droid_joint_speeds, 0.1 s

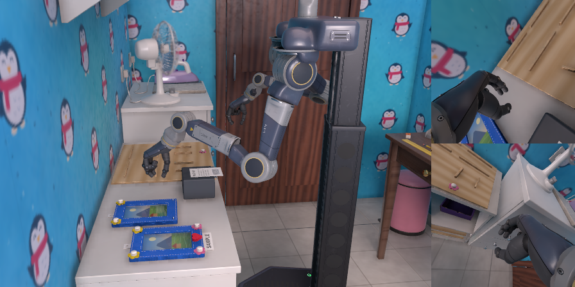R joints -48 -53 85 98 72 -59 -33, 282 -520 94, 0 0 -100, 100 -9 0, 31, tips 15 24 124, 24 70 126, 6 69 125, -10 40 66, -21 39 60. L joints 21 23 -45 89 8 -69 13, 532 87 69, 0 1 -100, -97 24 0, 27, tips 15 -26 124, 24 -67 126, 7 -68 126, -10 -41 66, -21 -39 59. Torso joints 621. Base. Camera 186 1383 640, 10 -94 -33, -99 -10 0

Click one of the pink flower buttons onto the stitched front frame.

[0.00, 0.00, 0.00, 0.00, 0.00, 0.00, 0.00, 0.68, 0.000, 0.000, 0.000, 0.000, 0.000, 0.000, 0.000, 0.000, 0.000, 0.000, 0.000, 0.000, 0.000, 0.000, 0.000, -0.48, 0.10, -0.16, -0.07, 0.07, 0.08, 0.04, 0.72, 0.000, 0.000, 0.000, 0.000, 0.000, 0.000, 0.000, 0.000, 0.000, 0.000, 0.000, 0.000, 0.000, 0.000, 0.000, 0.000, 0.000, 0.000, 0.00]
